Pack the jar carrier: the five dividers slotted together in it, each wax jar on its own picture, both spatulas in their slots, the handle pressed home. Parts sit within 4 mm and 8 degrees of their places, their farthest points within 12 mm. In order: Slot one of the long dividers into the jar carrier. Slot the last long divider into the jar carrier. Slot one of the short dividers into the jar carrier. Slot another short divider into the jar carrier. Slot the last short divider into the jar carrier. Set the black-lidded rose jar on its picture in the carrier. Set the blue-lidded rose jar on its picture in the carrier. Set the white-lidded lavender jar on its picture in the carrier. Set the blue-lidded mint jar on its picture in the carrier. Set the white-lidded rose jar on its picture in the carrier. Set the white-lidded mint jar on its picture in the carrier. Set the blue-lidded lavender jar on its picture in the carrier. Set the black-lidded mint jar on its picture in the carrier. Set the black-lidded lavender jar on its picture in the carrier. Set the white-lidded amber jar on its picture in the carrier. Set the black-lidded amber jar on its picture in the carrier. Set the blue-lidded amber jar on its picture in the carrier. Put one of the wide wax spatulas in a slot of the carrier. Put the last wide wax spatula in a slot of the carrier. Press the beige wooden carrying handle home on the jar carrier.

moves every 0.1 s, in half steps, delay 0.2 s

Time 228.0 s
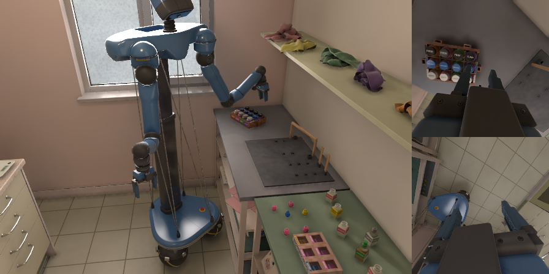C531 R418744536500600493429495429094e418714615 L602722765519597511551500414042e530704724

B517486500
B523481500
B529476500
B533472501
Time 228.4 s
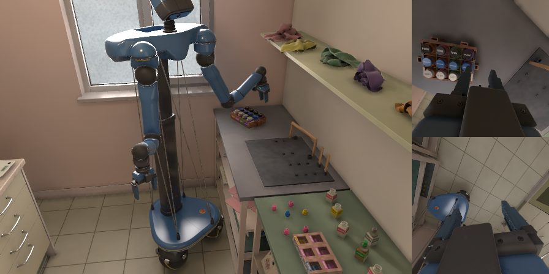C531 R419743531500600492429495429094e419714611 L602723760519598511551499414042e531704719

B536470501
B537469500
B537468500
L499500502 B537468500
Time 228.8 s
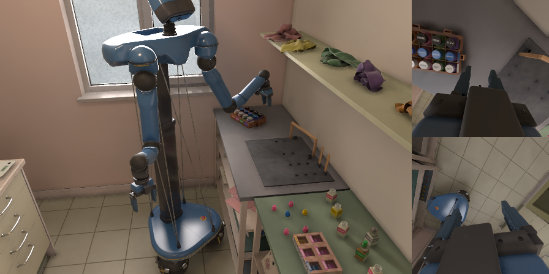C531 R421744510500600493429495429094e420714592 L604722739519597511551500414042e532704701

B535470500
B533473500
B529476500
B523480500
